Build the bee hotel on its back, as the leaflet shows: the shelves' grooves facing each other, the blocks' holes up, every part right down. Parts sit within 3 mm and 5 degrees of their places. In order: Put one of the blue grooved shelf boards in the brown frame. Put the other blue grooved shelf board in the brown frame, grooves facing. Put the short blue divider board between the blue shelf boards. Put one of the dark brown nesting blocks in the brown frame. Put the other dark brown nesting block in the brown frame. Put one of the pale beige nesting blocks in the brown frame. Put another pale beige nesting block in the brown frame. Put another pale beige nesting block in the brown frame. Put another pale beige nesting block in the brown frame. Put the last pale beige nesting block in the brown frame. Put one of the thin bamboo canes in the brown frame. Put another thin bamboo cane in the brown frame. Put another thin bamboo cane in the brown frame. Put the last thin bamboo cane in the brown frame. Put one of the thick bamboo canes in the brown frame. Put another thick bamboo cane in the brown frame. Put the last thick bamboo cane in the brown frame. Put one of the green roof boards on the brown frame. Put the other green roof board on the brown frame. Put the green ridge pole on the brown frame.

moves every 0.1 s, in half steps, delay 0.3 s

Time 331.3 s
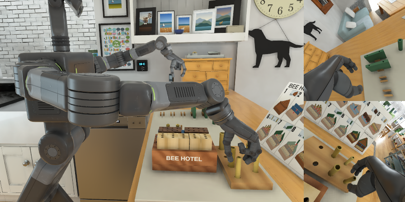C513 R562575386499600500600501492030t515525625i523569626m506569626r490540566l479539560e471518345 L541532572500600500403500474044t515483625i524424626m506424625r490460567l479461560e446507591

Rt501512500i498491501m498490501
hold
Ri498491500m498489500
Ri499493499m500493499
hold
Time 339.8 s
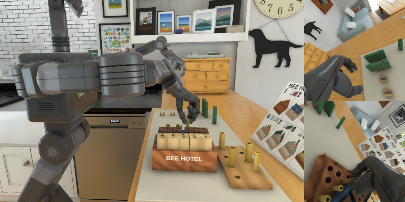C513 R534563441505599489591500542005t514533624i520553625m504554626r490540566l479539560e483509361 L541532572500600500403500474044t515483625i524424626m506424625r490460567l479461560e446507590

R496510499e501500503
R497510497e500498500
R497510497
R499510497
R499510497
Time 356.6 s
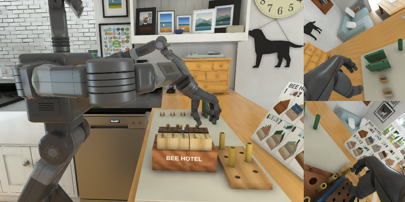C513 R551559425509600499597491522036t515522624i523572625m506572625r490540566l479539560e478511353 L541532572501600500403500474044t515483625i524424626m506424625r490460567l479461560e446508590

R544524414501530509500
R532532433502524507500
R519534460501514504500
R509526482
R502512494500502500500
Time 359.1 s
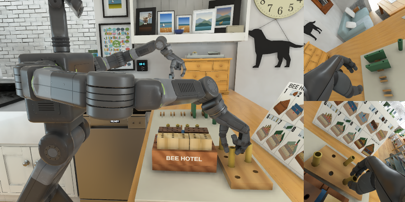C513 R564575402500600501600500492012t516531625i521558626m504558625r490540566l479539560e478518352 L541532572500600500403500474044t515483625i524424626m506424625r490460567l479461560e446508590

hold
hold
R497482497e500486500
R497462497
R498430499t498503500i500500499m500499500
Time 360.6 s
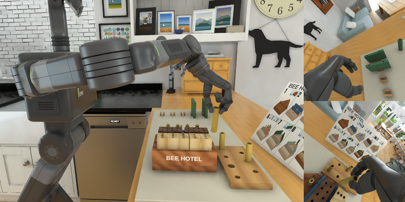C513 R549543419500600500600500500012t514533625i520560625m504560627r490540566l479539560e478502354 L541532572500600500403500474044t515483625i524424626m506424625r490460567l479461560e446507591

R425500590500486500500t501508498i501493499m500494495
R429500585500486500500t501511498i500494498m500494496e519482541
R435500576501488503500t502514497i498497498m500493498
R450502557501492503500
R463502538
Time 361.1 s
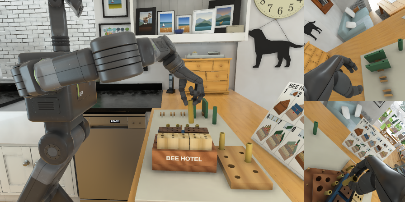C513 R531543443501600500599499512011t514531625i523556626m503559623r490540566l479539560e482499362 L541532572500600500403500474044t515483625i524424626m506424625r490460567l479461560e446507591

R481502517500498500500
Rt499502498i499499499m502499500
R498498499t498503498i499498499m503499501
Rt498505497i499497498m503498500
Rt499508497i499495498m502496499
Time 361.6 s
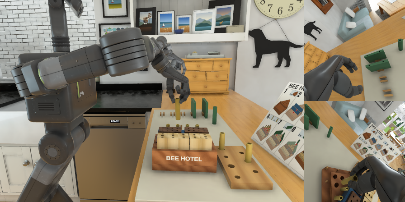C513 R525544450500600500599500515012t516533625i521559626m503559625r490540566l479539560e485497367 L541532572501600500403500474044t515483625i524424626m506424625r490460567l479461560e446508590

Rt500510498i500494498m500494498
Rt501513498i500493499m499492497
R497500497499500497500
R496502499494500494500
R496510501489500490500t500504499i500499499m499499498
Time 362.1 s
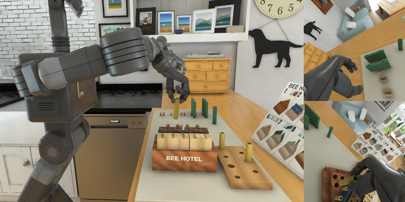C513 R525544450500600500599500515013t514531625i521559626m505559626r490540566l479539560e485497368 L541532572500600500403500474044t515483625i524424626m506424625r490460567l479461560e446508590

R495522502486498486500t501506498m498498498
R496540501487498489500t501509497i500499498m498497496
R496558501492500493500t502511496i500497498m499495496
R496562499t503513496i500495498m500494497
R497554497t503513496i499493499m502492499
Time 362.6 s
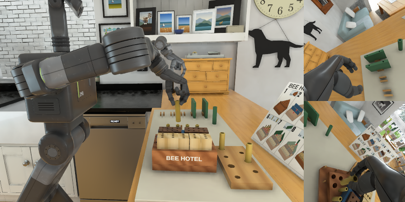C513 R525548450508599492599494516013t514532625i521560625m503560625r490540566l479539560e486497371 L541532572501600500403500474044t515483625i524424626m506424625r490460567l479461560e446508590

R497536497
hold
Rt498500501i500497500m501499500
Rt497501501i500495499m502499499
Rt496502501i500493498
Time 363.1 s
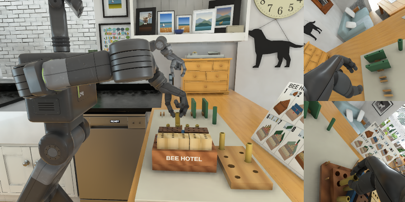C513 R525560450509599490599493516011t517533624i521560626m503559626r490540566l479539560e488503372 L541532572500600500403500474044t515483625i524424626m506424625r490460567l479461560e446508590

R499498497t498506499i499492497m501498498
Rt500510497i499493496m500497497
Rt502514495m499497498
hold
R499498497501500503500
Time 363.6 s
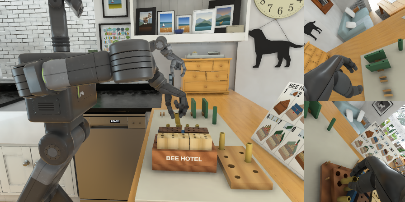C513 R525560450509599490599493516013t513530626i521557625m505559624r490540566l479539560e488503372 L541532572500600500403500474044t515483625i524424626m506424625r490460567l479461560e446508590

R499496497504500508500t501504499i500500501m500499501
R501496498505500515500t501506499i500498501m500497501
R503496499505498521500t502508498i500495500m500496501
R503498497505498523500t502510498i500494500m500493500
R503498497504498518500t503513497i500493499m501492498
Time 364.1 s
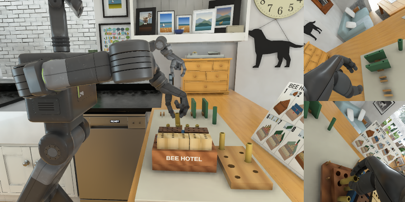C513 R525559450504600492599497516013t514532625i521560626m504560626r490540566l479539560e487503371 L541532572501600500403500474044t515483625i524424626m506424625r490460567l479461560e446508590

R501498498504500512500t503515497i499492498m501492496
hold
hold
Rt499503498i500502499m500500498
Rt498504497i500507500m500501497
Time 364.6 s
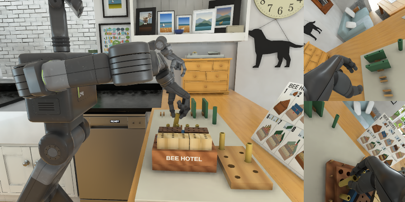C513 R525559451491599495598510517012t516532626i521559627m504558627r490540566l479539560e487504371 L541532572500600500403500474044t515483625i524424626m506424625r490460567l479461560e446508590

Rt498506495i500509500m499502497
Rt499507496i500504499m499499497
Rt499507497i500495499m500495498
R497498497501500496500t499506500i500492499m501491499
R495498496503500492500
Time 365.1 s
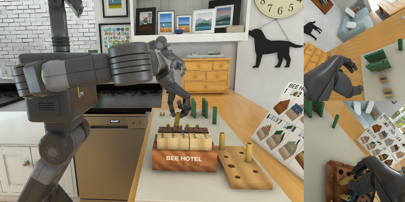C513 R525559451491599495598510517014t516535622i521566626m503562624r490540566l479539560e487504371 L541532572500600500403500474044t515483625i524424626m506424625r490460567l479461560e446508590

R494498494503500486500t498499502i499493499m501496501
R492498493504500482500t498501502i499491498m501495500
R491498495505500485500t498503501i499489497m501494499
R493500495504500489500t500508500i499490496m501494498
Rt502513497m501496497
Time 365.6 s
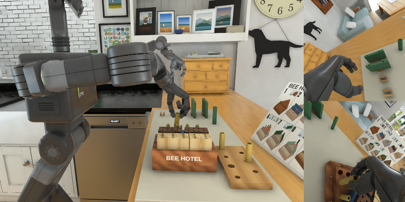C513 R525559450499600497599502517014t514530625i521559626m504559626r490540566l479539560e486504368 L541532572500600500403500474044t515483625i524424626m506424625r490460567l479461560e446508590

Rt503519493i500495497m500498496
hold
hold
hold
Rt501504500i500500501m500498502
